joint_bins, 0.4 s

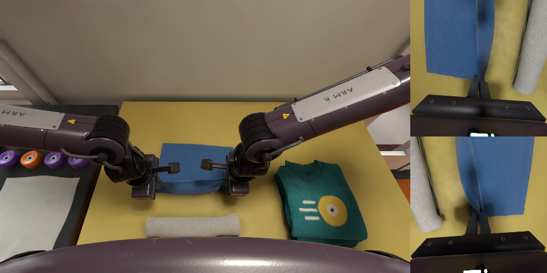R joints 104 25 -129 126 -51 -17 92, 348 -75 832, 15 10 -98, 99 0 15, 6. L joints 99 47 -126 132 -56 -22 77, 338 146 837, 15 -10 -98, -99 0 -15, 3. Torso joints 719. Base. Head 0 56. Camera 126 1 1418, 56 0 -83, 0 -100 0

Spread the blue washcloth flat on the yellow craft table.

109 129 129 122 128 129 122 15 103 129 131 122 130 124 121 0 128 128 128 128 128 128
